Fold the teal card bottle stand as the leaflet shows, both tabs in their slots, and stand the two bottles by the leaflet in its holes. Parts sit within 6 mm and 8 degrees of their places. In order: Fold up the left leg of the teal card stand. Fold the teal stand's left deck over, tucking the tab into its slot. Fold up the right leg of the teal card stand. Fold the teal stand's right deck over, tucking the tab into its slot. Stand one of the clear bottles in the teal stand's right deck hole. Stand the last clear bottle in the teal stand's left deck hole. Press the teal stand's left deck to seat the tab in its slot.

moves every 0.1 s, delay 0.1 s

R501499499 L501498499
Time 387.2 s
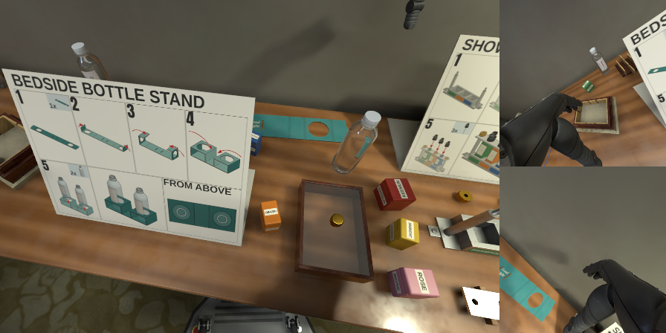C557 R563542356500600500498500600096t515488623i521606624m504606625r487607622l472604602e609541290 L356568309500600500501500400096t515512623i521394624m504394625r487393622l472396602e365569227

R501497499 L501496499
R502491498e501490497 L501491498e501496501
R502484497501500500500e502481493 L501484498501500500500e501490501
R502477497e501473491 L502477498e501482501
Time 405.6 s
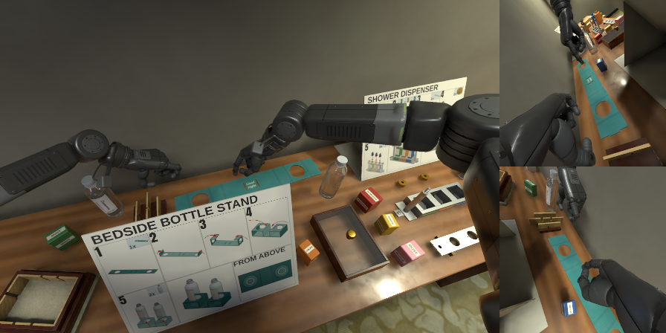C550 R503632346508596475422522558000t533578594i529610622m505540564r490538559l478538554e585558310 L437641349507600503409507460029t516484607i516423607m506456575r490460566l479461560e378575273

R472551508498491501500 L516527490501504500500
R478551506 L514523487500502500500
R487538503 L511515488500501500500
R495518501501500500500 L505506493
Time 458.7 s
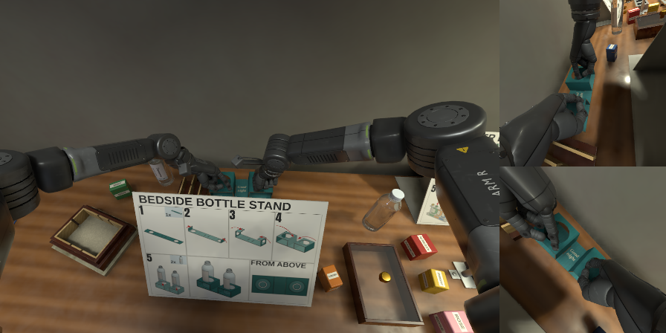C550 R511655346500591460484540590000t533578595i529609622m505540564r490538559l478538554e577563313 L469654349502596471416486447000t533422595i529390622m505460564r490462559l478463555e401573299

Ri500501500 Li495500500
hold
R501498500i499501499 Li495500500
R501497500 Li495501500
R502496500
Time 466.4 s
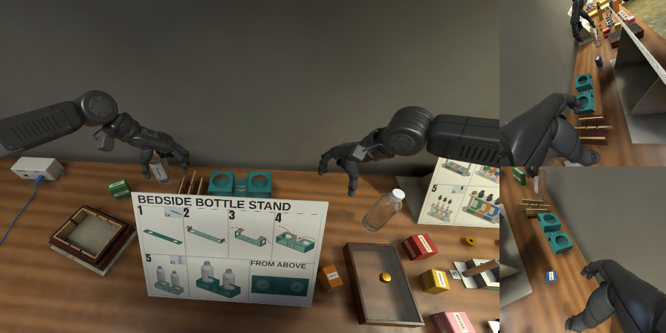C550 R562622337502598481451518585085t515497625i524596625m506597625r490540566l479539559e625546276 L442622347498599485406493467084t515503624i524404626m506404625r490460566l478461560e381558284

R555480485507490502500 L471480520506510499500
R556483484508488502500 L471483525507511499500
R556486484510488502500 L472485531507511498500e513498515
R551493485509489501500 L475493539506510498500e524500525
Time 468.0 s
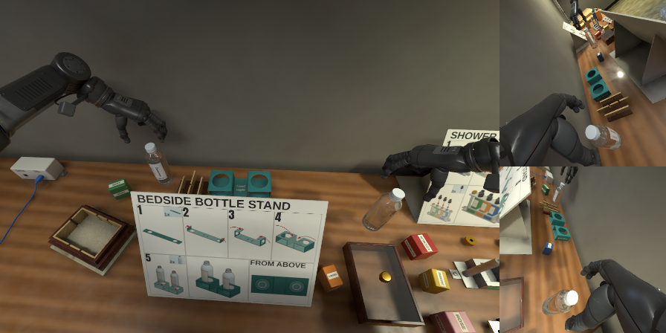C550 R597614328500600500431500573085t515497625i524596625m506597625r490540567l479539559e637554239 L424614371500600500401500488084t515503624i524404626m506404625r490460566l478461560e393558296

hold
hold
R499511499t500504500i500495500m500495500
R499524499
R499537499t500504500i500495500m500495500
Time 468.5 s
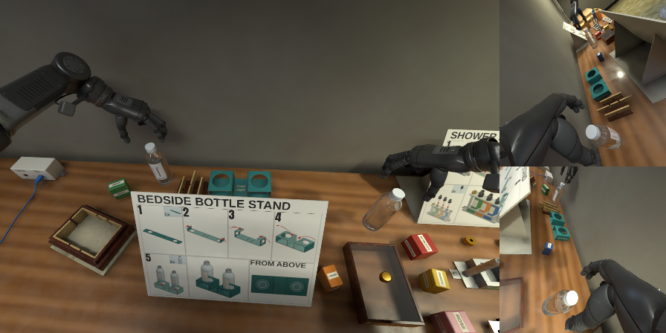C550 R597615328500600500431500573083t515498625i524595625m506596625r490540567l479539559e637554240 L423614371500600500401500488084t515503624i524404626m506404625r490460566l478461560e393558296

R499540499t500504500i500495500m500495500
R500538499t500504500i500495500m500495500
R500533499t500504500i500495500m501495500
R500523499t500504500i500495500m501495500
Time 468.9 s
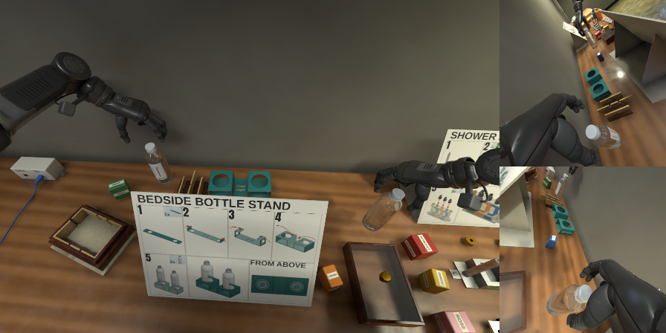C550 R597630328500600499431500573070t515503625i524588625m506589625r490540567l479539559e637554244 L423614371500600500401500488084t515503624i524404626m506404625r490460566l478461560e393558296

R499515498i500495500m500495500
R499506498t500504500i500495500m500495500
R499502499i500495500m500495500
Rt500504500i500495500m500495500
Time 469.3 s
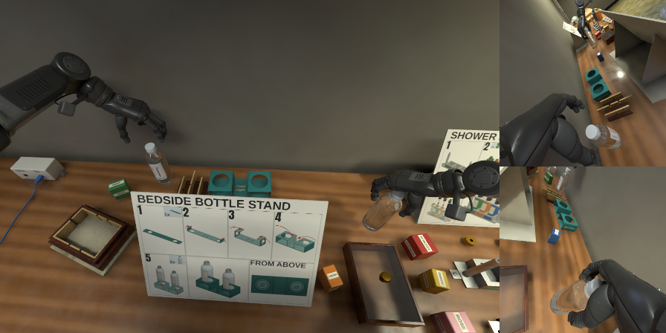C550 R597637328500600500431500573060t515507625i524582625m506583625r490540567l479539559e637555246 L423614371500600500401500488084t515503624i524404626m506404625r490460566l478461560e393558296

Rt500504500i500495500m500495500
Rt500504500i500495500m500495500
Rt500504500i500498500m500501500
Rt500506499i499498499m500498499r500500499
Rt501513498i499494499m500494498r500500497l500500498
Rt501519498i499491499m500490498l501500497
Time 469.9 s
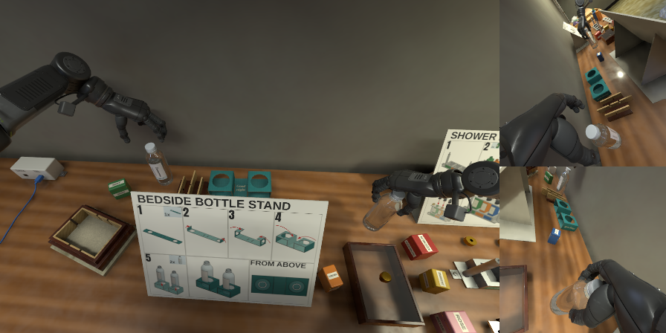C550 R597638328500600500431500573051t515512625i524577625m506578625r490540566l479539559e637555247 L423614371500600500401500488084t515503624i524404626m506404625r490460566l478461560e393558296

Rr500500497
Rt501519497i499489498m499490498r500500497l501501498
R499498499t501519497m499490498r500500497l501500498
Rr500500497l500500498
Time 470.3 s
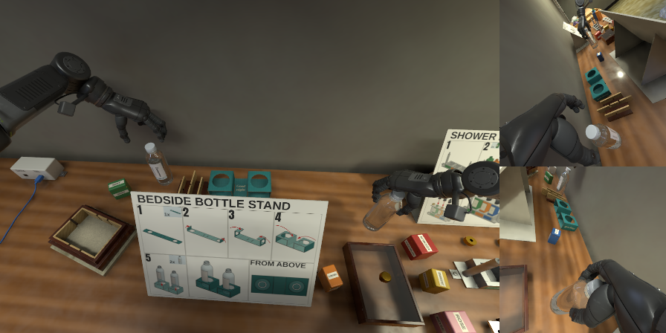C550 R597638328500600500431500573047t515513624i523575625m507576625r490540563l479540556e636555247 L423614371500600500401500488084t515503624i524404626m506404625r490460566l478461560e393558296

hold
Rr500500497l500500498
hold
Rr500501498l500501498
R499492500500499499500
R500481502500497499500
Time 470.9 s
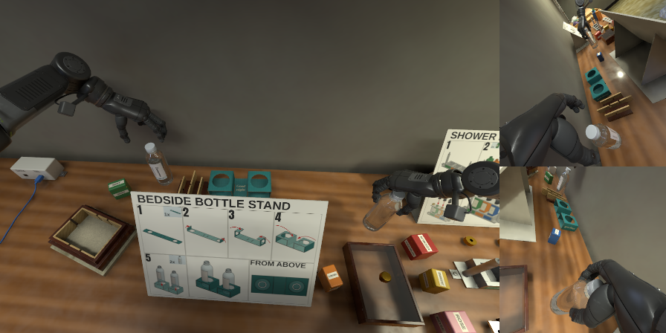C550 R597638328500600500431500573047t515513624i523575625m506576625r491540558l479540553e637555247 L423614371500600500401500488084t515503624i524404626m506404625r490460566l478461560e393558296

R497467506501495500500r499501499l500501499
R492454511501493500500
R482450515500492500500
R471453519500491500500t500519497r500501499e495489524
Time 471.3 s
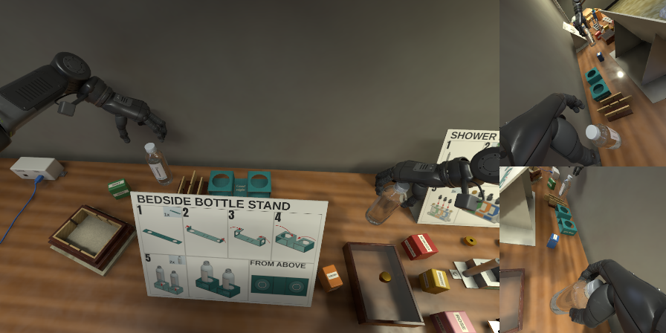C550 R596628330500600500427500569047t515513624i523575625m506576625r490541557l478541551e636554246 L423614371500600500401500488084t515503624i524404626m506404625r490460566l478461560e393558296

R460462520500491500500e492487532
R452469521500492500500e489486538
R449478521500493500500e486487541
R447483520500493500500
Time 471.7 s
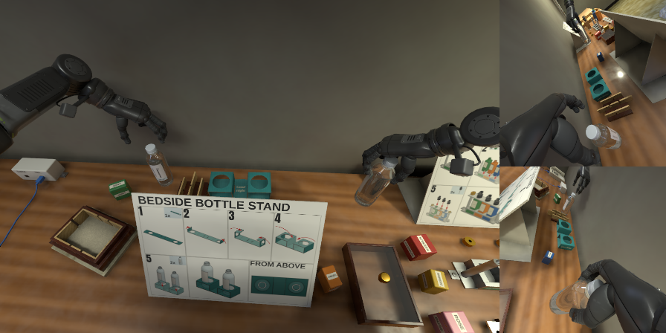C550 R583614338500600500420500560047t515513624i523575625m506576625r490542556l478542551e634550257 L423615371500600500401500488084t515503624i524404626m506404625r490460566l478461560e393559296

R444487520500493500500
R443491519500493500500
R443496519500494500500e473492544
R443500518501494500500e469493544
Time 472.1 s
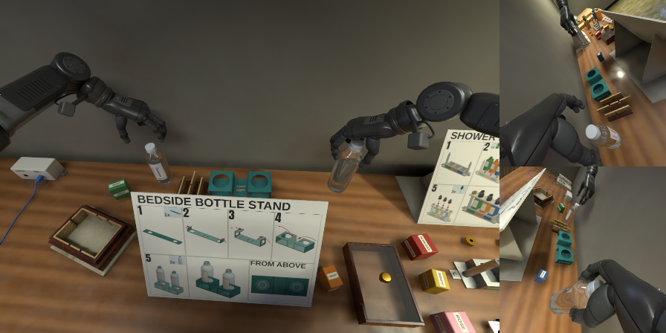C550 R562609346500600499415501552047t515513624i523575625m506576625r490542556l478542551e627546273 L423614370500600500401500488084t515503624i524404626m506404625r490460566l478461560e393558295

R443503517501494500500e466496543
R443505516501494501500e463498541
R444509515500494501500
R445513513500494500500
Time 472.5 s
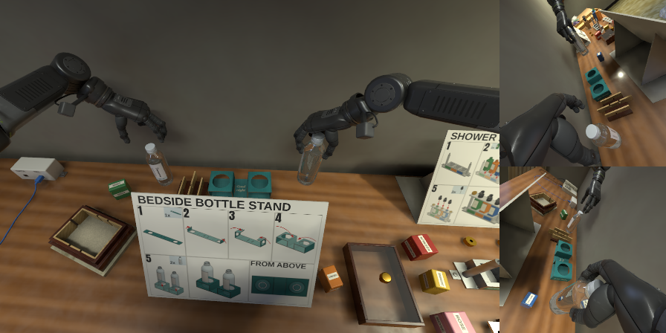C550 R540610354500600500411500545047t515513624i523575625m506576625r490542556l478542551e614544290 L423615370500600500401500488084t515503624i524404626m506404625r490460566l478461560e393558295

R446515512501495500500
R446519511501496500500e455510531
R453520509501497500500e460511525 Le502500501
R463518506e467512519
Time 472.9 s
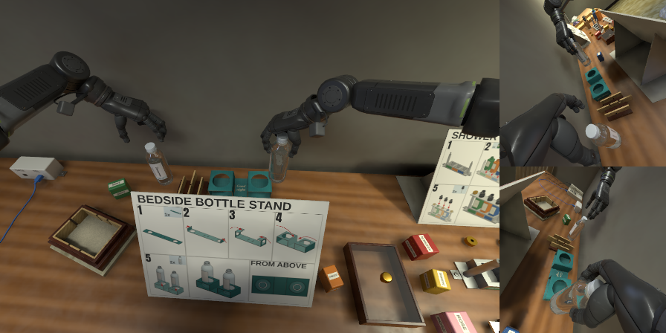C550 R520616359500600500408501538047t515513624i523575625m506576625r490542556l478542551e599546303 L424614370500600500401500488084t515503624i524404626m506404625r490460566l478461560e393558295

R477511504501499501500e479508511
hold
hold
hold
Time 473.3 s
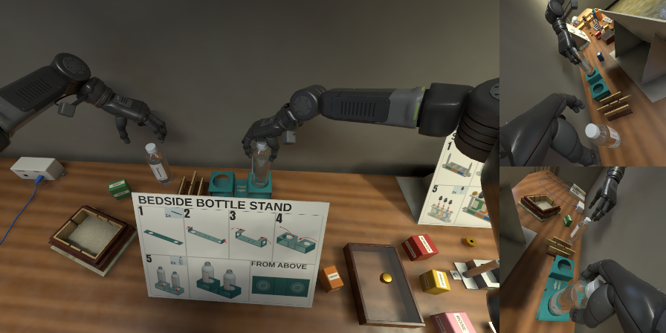C550 R509623361500600500407500536047t515513624i523575625m506576625r490542556l478542551e590550308 L424615370500600500401500488084t515503624i524404626m506404625r490460566l478461560e394559295

hold
hold
hold
hold
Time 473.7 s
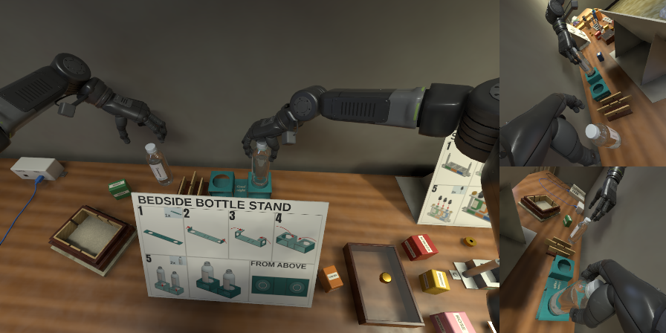C550 R509623361500600500407500536047t515513624i523575625m506576625r490542556l478542551e590550308 L424615370500600500401500488084t515503624i524404626m506404625r490460566l478461560e393559295

R502498499
hold
hold
hold
R506498498502500504500
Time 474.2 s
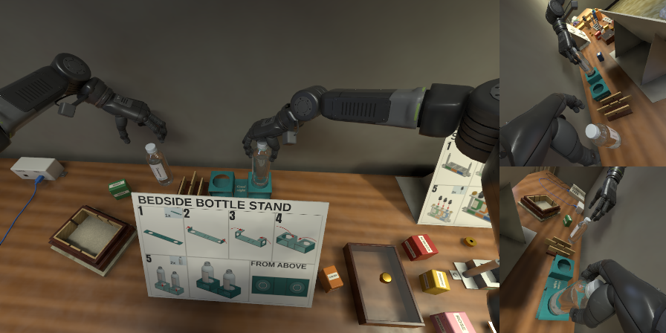C550 R509623361500600500407500536047t515513624i523575625m506576625r490542556l478542551e590550308 L424615370500600500401500488084t515503624i524404626m506404625r490460566l478461560e393559295

R512499496504500509500
R516501495504500512500
R515504494504500512500
R510507496503500508500
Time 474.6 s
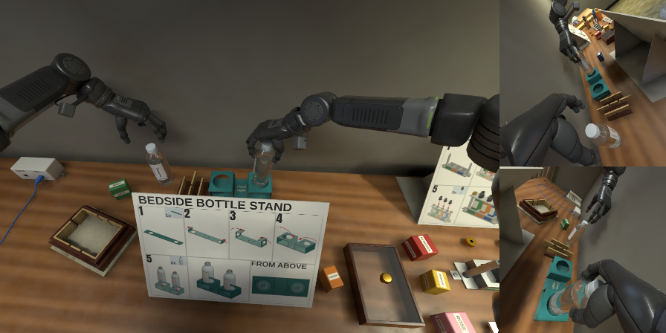C550 R512624361491600504407490536047t515513624i523575625m506576625r490542556l478542551e597554304 L424615370500600500401500488084t515503624i524404626m506404625r490460566l478461560e394559295

R505508497
R503505497
R503503497
R501505498499500498500
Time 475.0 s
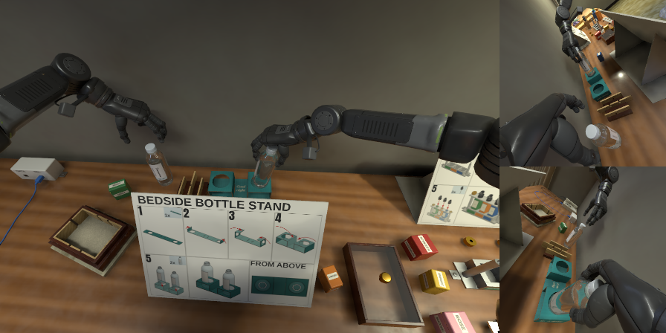C550 R514626360484598507408483536047t515513624i523575625m506576625r490542556l478542551e601559302 L423615370500600500401500488084t515503624i524404626m506404625r490460566l478461560e393559295

R499508500498500497500
R499508500
R501508499499500498500
hold
